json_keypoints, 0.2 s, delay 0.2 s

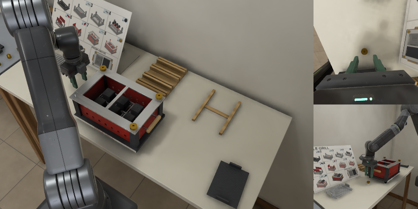R 454 376 67, 0 -1 -100, 100 -3 0, 44. Base. Camera -95 -343 984, 53 33 -78, 55 -84 2
{"arm": {"points": [454.4, 377.7, 187.4, 422.1, 377.4, 67.4, 486.2, 375.5, 67.3]}, "base": [0.0, 0.0, 0.000]}

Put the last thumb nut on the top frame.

{"arm": {"points": [450.3, 382.9, 168.7, 417.7, 381.9, 48.9, 481.8, 383.2, 48.6]}, "base": [0.0, 0.1, 0.000]}
